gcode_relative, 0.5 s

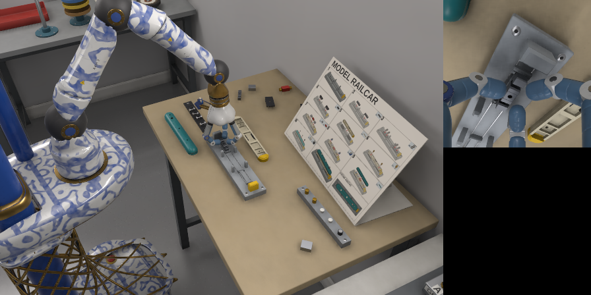R 467 -187 36, 0 -10 -100, 97 -24 2, 23, tips 0 -21 133, 16 9 132, -17 10 132. Base. Camera -159 -1013 950, 44 60 -67, 78 -62 -3

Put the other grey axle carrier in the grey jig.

G91 G1 X-0.3 Y0.1 Z23.4 A0.0 B0.0 C0.0 S25.7
M100 (index) 0.9 0.8 1.0
